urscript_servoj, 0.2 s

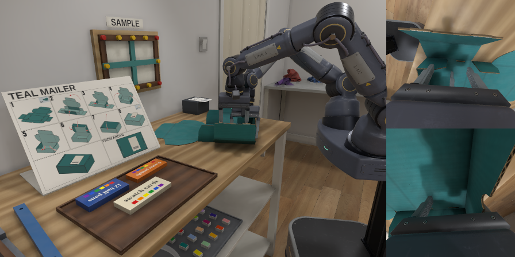R joints -9 54 23 86 -27 45 -47, 499 63 16, 2 34 -94, -100 1 -2, 89. L joints 0 42 17 80 -27 66 -65, 541 127 81, 0 -11 -99, 100 -1 0, 82. Torso joints 447. Base. Camera 520 1066 380, 18 -93 -32, -98 -18 -2
servoj([-0.1596, 0.9409, 0.4012, 1.5011, -0.4758, 0.7776, -0.8178]) # right
rq_move(48) # right
servoj([-0.0007, 0.7250, 0.2971, 1.3905, -0.4756, 1.1565, -1.1285]) # left
rq_move(66) # left
set_torso([0.447])
set_base([0.000, 0.000, 0.0000])

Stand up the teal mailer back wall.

servoj([-0.1546, 0.9644, 0.3988, 1.4858, -0.4737, 0.7840, -0.8267]) # right
rq_move(46) # right
servoj([-0.0245, 0.7593, 0.2925, 1.2720, -0.4682, 1.2285, -1.1230]) # left
set_torso([0.446])
set_base([0.000, 0.000, 0.0001])
